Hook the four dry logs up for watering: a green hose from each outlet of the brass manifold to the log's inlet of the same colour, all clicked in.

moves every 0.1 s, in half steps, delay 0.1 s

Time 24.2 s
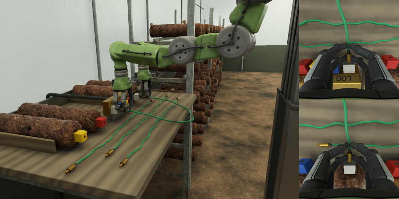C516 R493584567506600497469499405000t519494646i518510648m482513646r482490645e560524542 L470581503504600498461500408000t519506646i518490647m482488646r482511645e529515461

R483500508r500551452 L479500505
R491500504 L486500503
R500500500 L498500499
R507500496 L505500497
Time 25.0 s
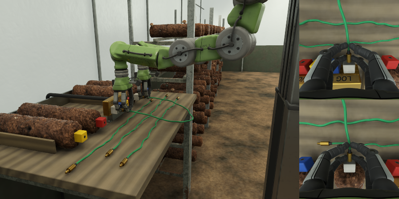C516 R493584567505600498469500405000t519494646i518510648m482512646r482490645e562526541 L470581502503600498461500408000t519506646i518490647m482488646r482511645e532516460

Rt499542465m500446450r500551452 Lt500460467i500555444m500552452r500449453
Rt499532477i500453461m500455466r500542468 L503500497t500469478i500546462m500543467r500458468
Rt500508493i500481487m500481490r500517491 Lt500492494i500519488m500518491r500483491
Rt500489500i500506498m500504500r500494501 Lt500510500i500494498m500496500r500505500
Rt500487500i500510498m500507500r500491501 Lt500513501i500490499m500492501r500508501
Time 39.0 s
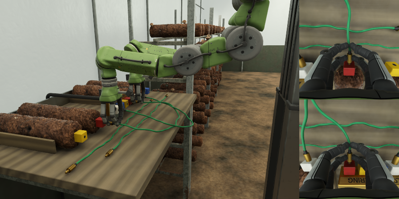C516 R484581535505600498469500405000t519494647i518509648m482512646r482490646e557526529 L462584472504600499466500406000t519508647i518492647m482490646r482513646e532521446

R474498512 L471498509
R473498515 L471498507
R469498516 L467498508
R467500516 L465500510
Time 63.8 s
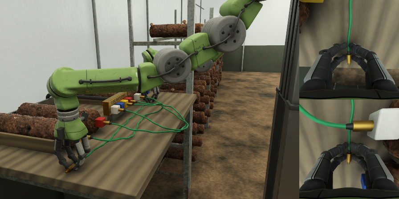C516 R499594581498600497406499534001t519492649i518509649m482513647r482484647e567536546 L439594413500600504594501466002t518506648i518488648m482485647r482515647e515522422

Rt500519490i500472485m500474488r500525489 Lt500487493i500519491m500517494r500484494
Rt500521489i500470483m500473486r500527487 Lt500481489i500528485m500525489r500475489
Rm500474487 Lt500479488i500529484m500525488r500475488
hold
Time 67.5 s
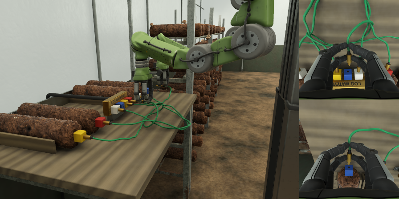C516 R520576594505600498472500404000t519494646i518509648m482511646r482488646e576532549 L492573506505600497461499408000t518504647i518489647m482489646r482512646e547521456

R481538505 L469540516502500501500
R475524506 L467532510
R475512508 L471518507
R481504505 L478506503
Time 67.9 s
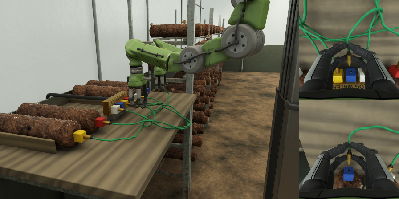C516 R515583596505600498475500403000t519494646i518509648m482511646r482488646e572533551 L485580510505600497460500408000t518504647i518489647m482489646r482512646e540522461

L488500501
R500496498
hold
hold
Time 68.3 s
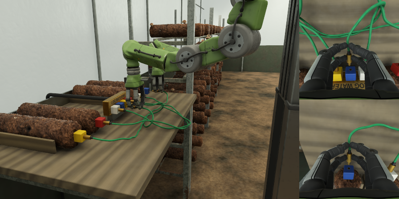C516 R513584597504600499475500403000t519494646i518509648m482511646r482488646e572533551 L483581511505600498460500408000t518504647i518489647m482489646r482512646e539522462

hold
hold
Rt499542465 L500498498
R501498496 L499498496
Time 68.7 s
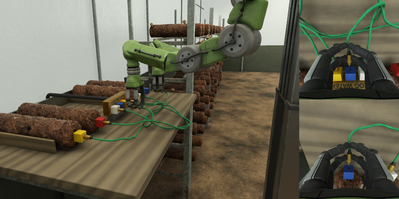C516 R513584597504600499474500403000t519494646i518509648m482511646r482488646e572533551 L483581511504600498460500408000t518504647i518489647m482489646r482512646e539522461

R501498496
hold
hold
R498498499 L496500499
R492498500 L492498500
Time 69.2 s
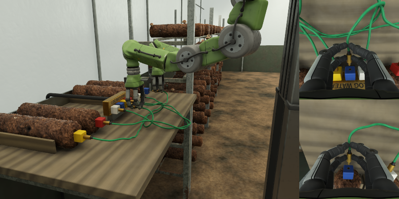C516 R513584597504600499474500403000t519494646i518509648m482511646r482488646e572533551 L483580511504600498460500408000t518504647i518489647m482489646r482512646e539522461

R488498501500502502500 L488496501500498498500
R488498503 L488496503
R490498502 L488498503
R490496502 L488498503
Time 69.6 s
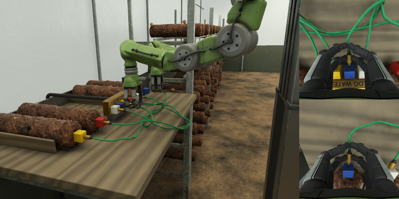C516 R511584597504600499473500404000t519494646i518509648m482511646r482488646e570532552 L480580511505600497461500408000t518504647i518489647m482489646r482512646e536521463

R492498500 L492500500
R494500499 L494500499
R494502501 L494504499
R492502502502500501500 L492504502
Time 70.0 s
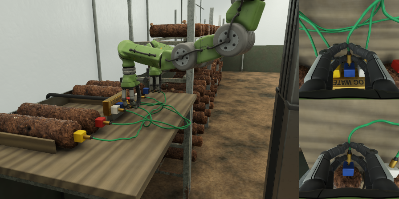C516 R509584598504600499474500404000t519494646i518509648m482511646r482488646e568531553 L478581512506600497461500408000t518504647i518489647m482489646r482512646e535520464

R494502501 L494502501
R494498499 L494498501
R490498502 L490498500
R483498506 L484498504
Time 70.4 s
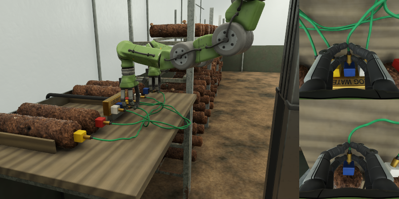C516 R508584598503600499473500404000t519494646i518509648m482512646r482489646e568531553 L477581512505600497461500408000t518504647i518489647m482489645r482512646e533519465

R478498509 L477498506
R474498510 L471498507
R472498511 L471500507
R468496514 L467498508
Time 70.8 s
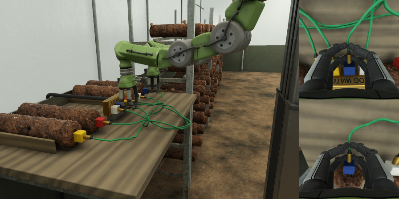C516 R506585599503600499473500404000t519494646i518509648m482512646r482489645e565529555 L476581513506600497461500408000t518504647i518489647m482489645r482512646e530517466

R466498514 L465498508
L465500508
R479500507 L475500506
R492500502 L488498503
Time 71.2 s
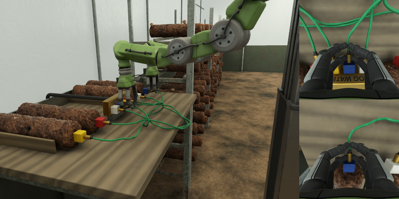C516 R504584600504600499473500404000t519494646i518509648m482512646r482490645e563527556 L474581513507600497461500408000t518504647i518489647m482489646r482511645e529516467

R501500498 L498500500
R509500494 L507500496
Rr500551452 L507500496
R507500494
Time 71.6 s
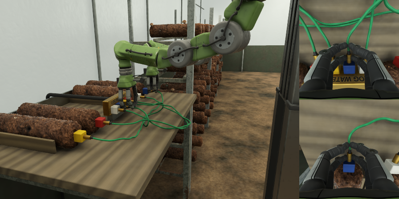C516 R505584600503600500473500404000t519494646i518509648m482512646r482489645e565529555 L475581513505600498461500408000t518504647i518489647m482489646r482511645e531518466

hold
R505500495
Rt499541466i500444442m500446449r500551453 Lt500458464i500556445m500552452r500448452
Rt499531477i500453460m500454465r500542468 Lt500468476i500547462m500543467r500457468
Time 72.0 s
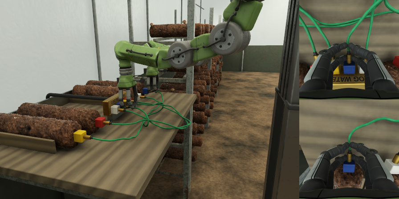C516 R505584599503600500473500404000t519494646i518509648m482512646r482489645e566529554 L475581513505600498461500408000t518504647i518489647m482489646r482512645e532518465

Rt499508494i500481488m500481490r500517492 Lt500493493i500520488m500518491r500482491
Rt499489500i500507498m500504500r500495501 Lt500512499i500496498m500495500r500504500
Rt500487500i500511498m500508500r500492501 Lt500514500i500491499m500492501r500508501
Rt500485501i500512499m500508500r500492501 Lt500515501i500489500m500491501r500508501
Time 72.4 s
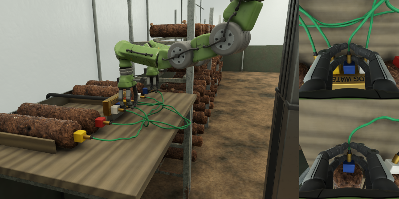C516 R505584599503600500473500404004t518490645i518511646m482513646r482486646e566530554 L475581513505600498461500408005t518510645i518489645m482487646r482514646e532519465

Rt500492501m500507500r500493500 Lt500508501i500492501r500507501
Rt500499501i500503501m500502501r500498501 Lt500501500m500498500r500502500
Li500500501
Ri500498500m500499500r500502500 Li500501500r500498500
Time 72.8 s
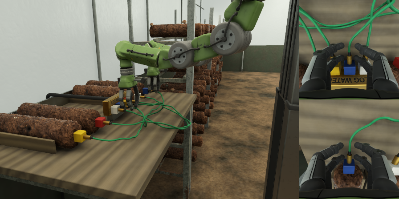C516 R506584599503600499473500404025t518480646i518521646m482520647r482479647e566530554 L475581513505600498461500408025t518520646i518480646m482480646r482521647e532519465

L501496496i500501500m500501500
R503492497i500499500 L507486494
R505484497 L511470493
R507476496 L516452490
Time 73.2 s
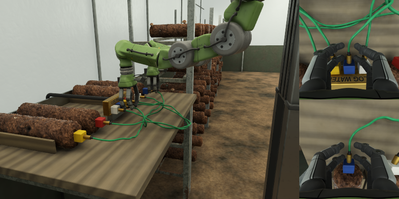C516 R506584599503600499473500404022t519481647i518519646m482519646r482481647e566530554 L476580513505600498461500408023t518519646i518481646m482481646r482519647e532519465

R509470494 L519442483
R511464493 L517444467
R511458493 L510452448
R515458494 L504466423
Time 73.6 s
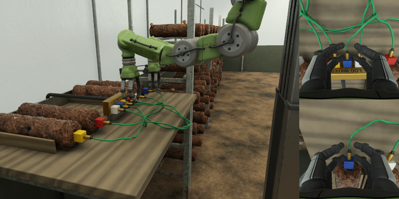C516 R507578599503600500473500404022t519481647i518519647m482519646r482481647e567529554 L479569508505600498461500408023t518519646i518481646m482481646r482519647e535517462

R517458494 L501476401
R521462493 L498486389
R527464494 L495492384
R535470494 L495494382
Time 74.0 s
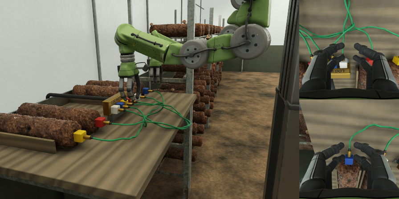C516 R511570598503600500474500404022t519481647i518519647m482519646r482481647e568528553 L479564489505600499461501408023t518519646i518481646m482481646r482519647e540517452

R539472493e510498498 L495494384e520490454
R546476493 L493494384
R550478494 L493494384
R554486493 L495496384
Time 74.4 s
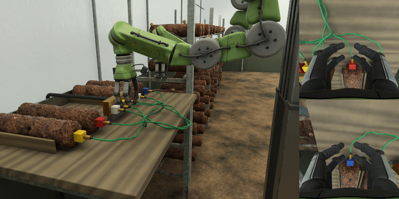C516 R519564597502600500474500404022t519481647i518519647m482519646r482481647e573528551 L477563466505600499461501408023t518519646i518481646m482481646r482519647e545516442

R552486492 L495494384
R548490493 L496494386
R542492496 L495494390
R536494496 L495494402
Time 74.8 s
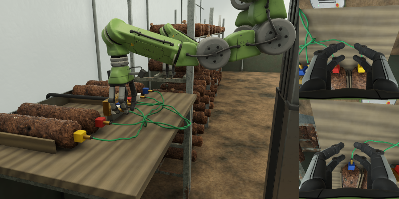C516 R529562596502600500473500404022t519481647i518519647m482519646r482481647e581526548 L476562442505600499461501408023t518519646i518481646m482481646r482519647e548515435

R532494497 L496496415
R528494497 L498496429
R522496499 L499496443
R518496498 L499496459
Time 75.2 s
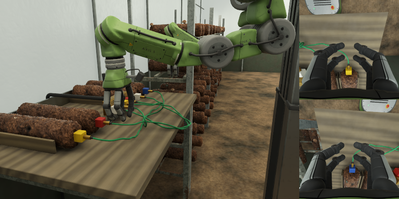C516 R535561595503600500474500404022t519481647i518519647m482519646r482481647e585525545 L475561425505600498461501408023t518519646i518481646m482481646r482519647e548514430

R512496497 L500498473
R508498498 L501498485
Re507458494
hold
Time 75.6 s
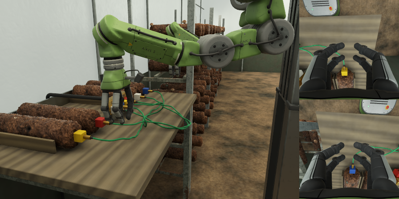C516 R537560595503600500474500404022t519481647i518519647m482519646r482481647e587524544 L475561420505600498461500408023t518519646i518481646m482481646r482519647e547513428

L502500501
hold
hold
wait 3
R502500500
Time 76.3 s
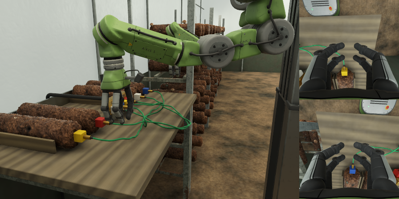C516 R537560595503600500474500404022t519481647i518519647m482519646r482481647e587524544 L475561421505600498461500408023t518519646i518481646m482481646r482519647e547513428

hold
hold
hold
hold
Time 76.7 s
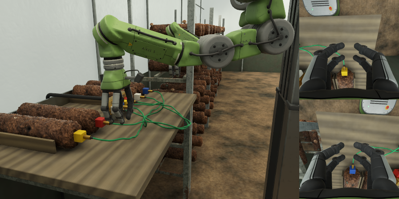C516 R537560595503600500474500404022t519481647i518519647m482519646r482481647e587524544 L475561421505600498461500408023t518519646i518481646m482481646r482519647e547513428

hold
hold
hold
hold
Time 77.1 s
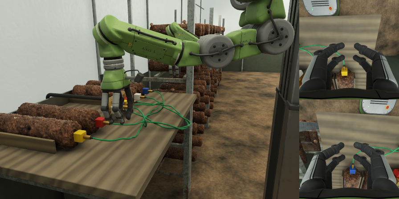C516 R537560595503600500474500404022t519481647i518519647m482519646r482481647e587524544 L475561421505600498461500408023t518519646i518481646m482481646r482519647e547513428

done
